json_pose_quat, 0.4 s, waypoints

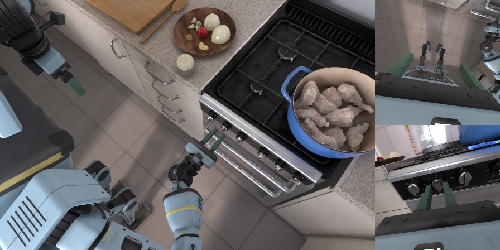R 534 -338 839, 100 -1 1, -1 -100 1, 27. L 299 0 1164, 0 0 -100, 0 -100 0, 110. Camera 265 -524 1684, 24 32 -91, 66 -75 -9
{"right": {"position": [0.534, -0.338, 0.839], "rotation": [0.007, 0.705, -0.001, 0.709], "gripper": 0.027}, "left": {"position": [0.299, 0.000, 1.164], "rotation": [0.001, 1.000, 0.000, 0.000], "gripper": 0.110}}

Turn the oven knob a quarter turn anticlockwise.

{"right": {"position": [0.551, -0.338, 0.839], "rotation": [0.008, 0.705, 0.000, 0.709]}}
